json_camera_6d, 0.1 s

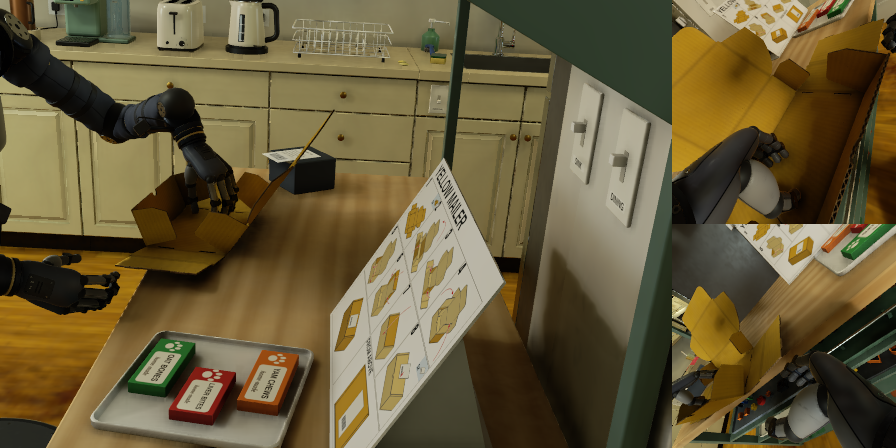R -408 75 1306, 26 -14 96, 88 44 -17, 61, tips 15 11 125, 21 87 126, 4 88 125, -12 88 122, -28 90 109. L -264 -25 1570, -6 93 36, -76 -28 59, 46, tips 15 -17 124, 21 -77 125, 4 -78 125, -12 -77 122, -28 -80 109. Base. Camera 1425, 5 -93 -35
{"right": {"position": [-0.408, 0.075, 1.306], "rotation": [0.397, -0.888, -0.232, 0.881, 0.439, -0.174], "gripper": 0.061, "thumb": [0.015, 0.011, 0.125], "index": [0.021, 0.087, 0.126], "middle": [0.004, 0.088, 0.125], "ring": [-0.012, 0.088, 0.122], "little": [-0.028, 0.090, 0.109]}, "left": {"position": [-0.264, -0.025, 1.570], "rotation": [-0.648, 0.241, -0.722, -0.759, -0.279, 0.588], "gripper": 0.046, "thumb": [0.015, -0.017, 0.124], "index": [0.021, -0.077, 0.125], "middle": [0.004, -0.078, 0.125], "ring": [-0.012, -0.077, 0.122], "little": [-0.028, -0.080, 0.109]}, "base": [0.000, 0.000, 0.000]}

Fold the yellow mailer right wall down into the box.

{"right": {"position": [-0.383, 0.067, 1.306], "rotation": [0.377, -0.887, -0.268, 0.875, 0.436, -0.211], "gripper": 0.064, "thumb": [0.015, 0.007, 0.125], "index": [0.021, 0.088, 0.126], "middle": [0.004, 0.088, 0.125], "ring": [-0.012, 0.088, 0.122], "little": [-0.028, 0.090, 0.109]}, "left": {"position": [-0.265, -0.010, 1.578], "rotation": [-0.647, 0.239, -0.724, -0.757, -0.322, 0.569], "gripper": 0.053, "thumb": [0.015, -0.017, 0.124], "index": [0.022, -0.092, 0.126], "middle": [0.004, -0.078, 0.126], "ring": [-0.012, -0.078, 0.122], "little": [-0.028, -0.080, 0.109]}, "base": [0.000, 0.000, 0.000]}
